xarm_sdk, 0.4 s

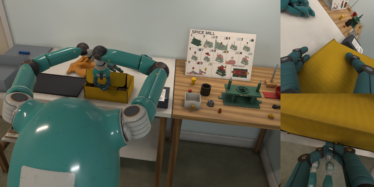R 506 9 902, 20 5 -98, 24 -97 0, 0, tips 0 -4 144, 12 4 146, -12 4 146. L 667 -32 914, 18 -77 -62, -66 -56 50, 98, tips 0 59 145, 12 -58 147, -12 -55 147. Base. Camera -647 -346 1702, 81 11 -57, 15 -99 3
right.set_servo_cartesian([505.8, 9.4, 902.5, 179.8, -11.9, 13.9])
right.set_gripper_position(0)
right.move_thumb(0.0, -4.4, 144.0)
right.move_index(11.5, 3.7, 145.7)
right.move_middle(-11.5, 3.7, 145.8)
left.set_servo_cartesian([666.8, -31.6, 914.4, 141.0, -37.2, -23.8])
left.set_gripper_position(663)
left.move_thumb(0.0, 58.8, 145.4)
left.move_index(11.5, -58.0, 146.8)
left.move_middle(-11.5, -55.3, 147.1)
base.move(0.0, 0.0, 0.0)

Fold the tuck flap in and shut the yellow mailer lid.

right.set_servo_cartesian([506.5, 9.6, 902.8, 179.9, -12.0, 13.9])
right.move_thumb(0.0, -4.1, 144.1)
right.move_index(11.5, 4.6, 145.5)
right.move_middle(-11.5, 3.7, 145.4)
left.set_servo_cartesian([657.1, -28.9, 907.4, 149.0, -43.5, -35.9])
left.set_gripper_position(669)
left.move_thumb(0.0, 59.3, 145.6)
left.move_index(11.5, -58.3, 146.7)
left.move_middle(-11.5, -57.3, 147.0)
